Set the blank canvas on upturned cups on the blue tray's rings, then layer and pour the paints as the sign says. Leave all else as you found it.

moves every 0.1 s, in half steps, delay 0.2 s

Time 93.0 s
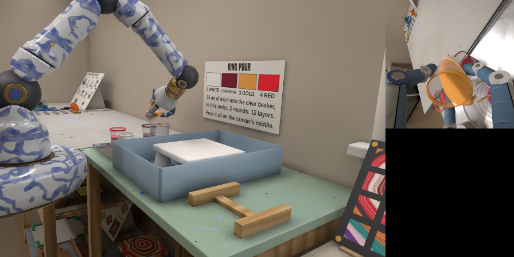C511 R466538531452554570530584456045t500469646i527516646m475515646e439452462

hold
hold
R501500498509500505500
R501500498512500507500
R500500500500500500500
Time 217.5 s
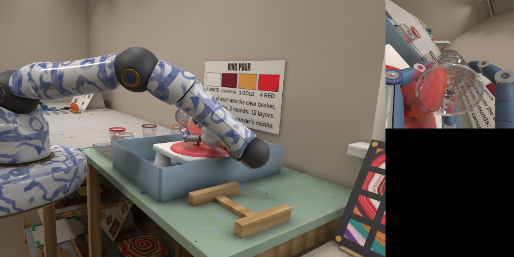C511 R503537472444485581576451543060t500460647i535520646m471517646e471501413

R504482495512500510500e495520481
R502484494511500506500e497516485
R501492498507500503500
hold
hold
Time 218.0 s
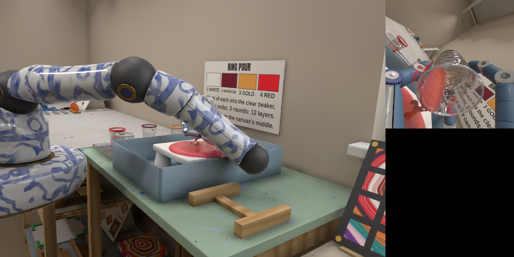C511 R504531470446470579580452537060t500460647i535520646m471517646e470506408

hold
hold
hold
hold
hold
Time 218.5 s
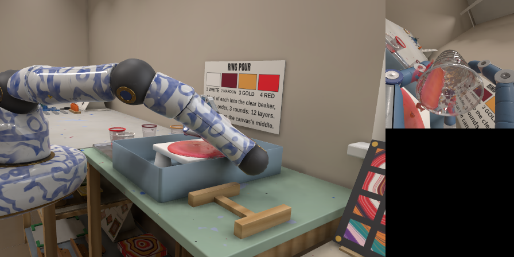C511 R504531470446468578580452536060t500460647i535520646m471517646e470506408

hold
hold
hold
hold
hold
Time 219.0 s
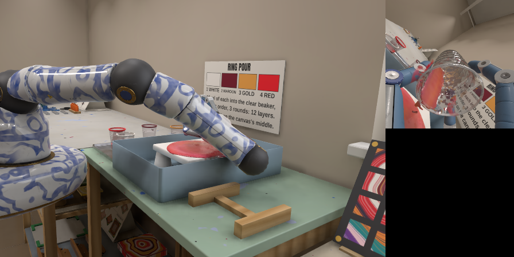C511 R504531470446468578580452536060t500460647i535520646m471517646e470506408

hold
hold
hold
hold
hold
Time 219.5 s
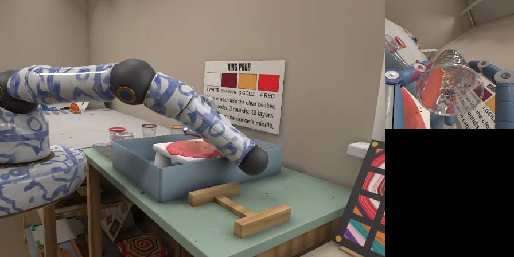C511 R504531470446469578580452536060t500460647i535520646m471517646e470506408

hold
hold
R500500500498500499500
R499504502497500497500
R497510503491500495500e498498493
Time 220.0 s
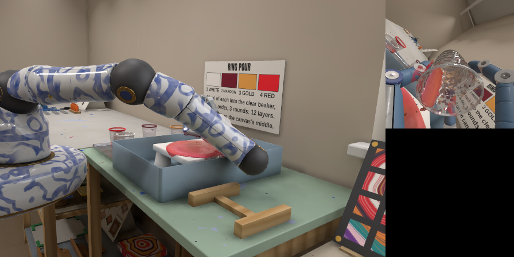C511 R504531470446469578580452536060t500460647i535520646m471517646e470506408

R496522505483500489500e494496488
R495532506477500484500e493490489
R494536511471500482500e492480491
R493534512468500479500
R491524511468500476500
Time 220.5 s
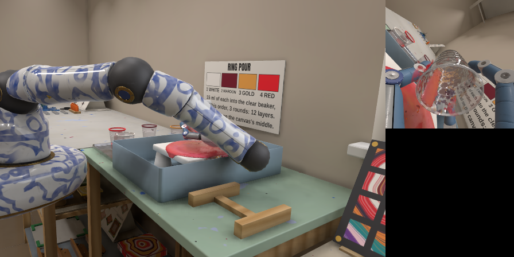C511 R503536471444481581577451541060t500460647i535520646m471517646e469505406

R493512512468500476500
R494502511466500478500
R494498511466500478500
R492492509466500478500
R492482509466500478500
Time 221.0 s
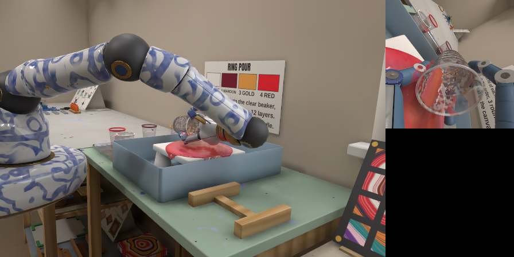C511 R501542474444516581567451556060t500460647i535520646m471517646e467492407

R494476508468500479500
R494472511469500478500
R489466520474498479500e463426539
R480460530480494481500e463432542
R475472544480490481500
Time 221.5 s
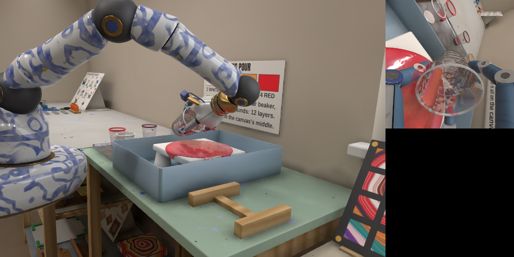C511 R500539476451549572557456569060t500460647i535520646m471517646e460472413

R470488553475488477500
R465498559475488474500
R464498561475486474500
R465498559475486474500
R465500559473488473500
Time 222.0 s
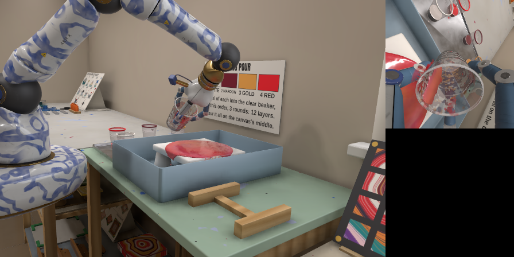C511 R493534487458572555543462582060t500460647i535520646m472517646e450457426

R465500559473488473500
R465500559475486474500
R465500559475486474500
R463500558473488473500
R463500558473488473500
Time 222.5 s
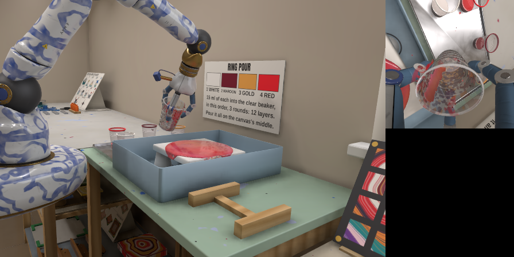C511 R485535502472591532524475594060t500460647i535520646m472517646e439447440

R466502558475488474500
R466514555476488475500
R470530550478488477500
R479560535485492483500
R492584517492496491500
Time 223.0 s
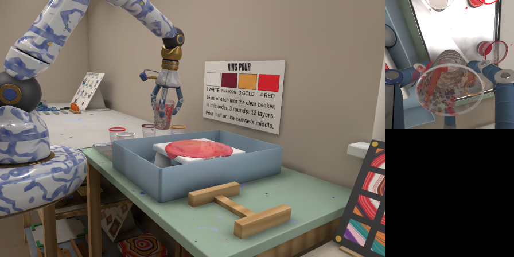C511 R476536516492599507510494599060t500460647i535520646m472517646e432444454

R497582503
R499564502
R498542499
R498528499t500511498i486492497m513492496
R500514500t500504499i495497499m504497499
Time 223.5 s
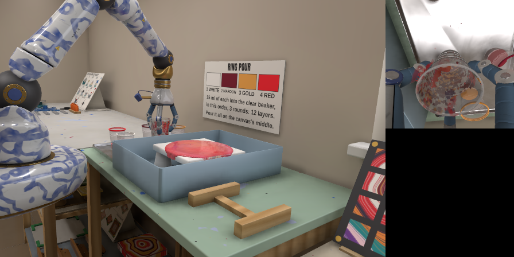C511 R473554521500600499505501600060t500460647i535520646m472517646e435449463

Rt500499500i501500500m499500500
Rt500499500i501501500m499501500
Rt500499500i502501500m499501500
Rt500498500i502501500m498501500
Rt500495500i505503500m494504500
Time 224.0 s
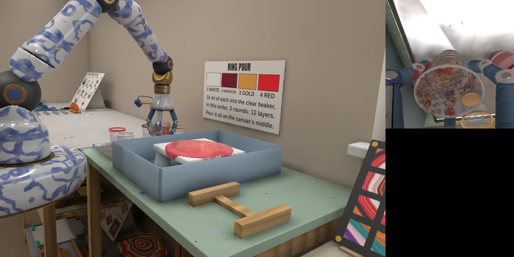C511 R473558521500600500505500600063t500458647i536521646m470518646e436451464

Rt500489500i509505500m486508500
Rt500487500i511507500m484509500
Rt500492500i507504500
hold
hold
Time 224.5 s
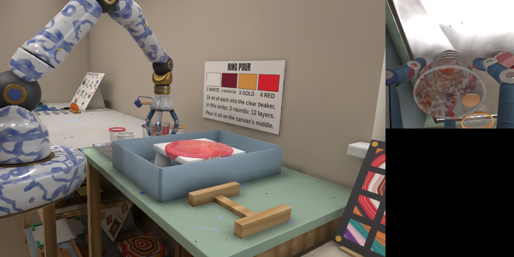C511 R473558521500600500505500600086t500447647i545526646m458525647e436451464

hold
Rm499500500
hold
hold
hold
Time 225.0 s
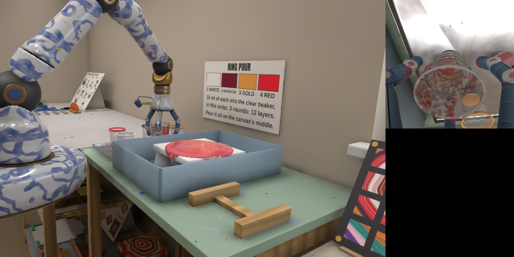C511 R473558521500600500505500600095t500444647i548528646m452528646e436451464

hold
hold
hold
hold
R500490500
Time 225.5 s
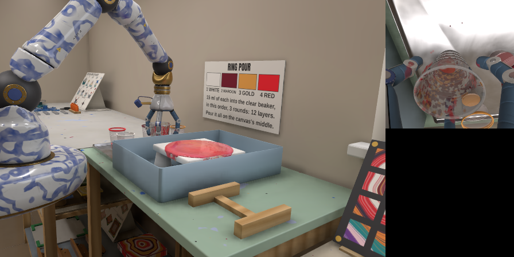C511 R473558521500600500505500600095t500444647i548528646m452528646e436451464

R498474499
R498448499
R498426499
R494410495
R483404489
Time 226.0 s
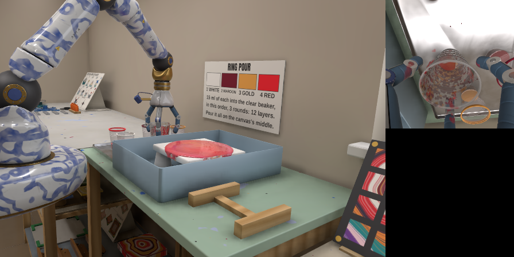C511 R473552521500600500505500600095t500444647i548528646m452528646e434449462

R460416473
R440434459
R433454453
R436468456
R451480468
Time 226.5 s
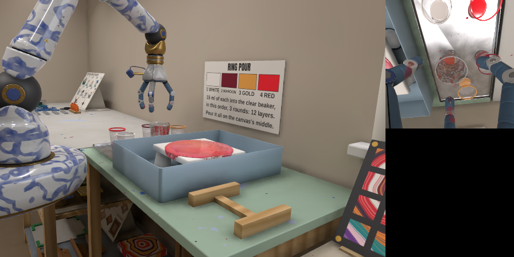C511 R466531516501600500505500600095t500444647i548528646m452528646e421439454

R468488479
hold
R495500496
hold
hold
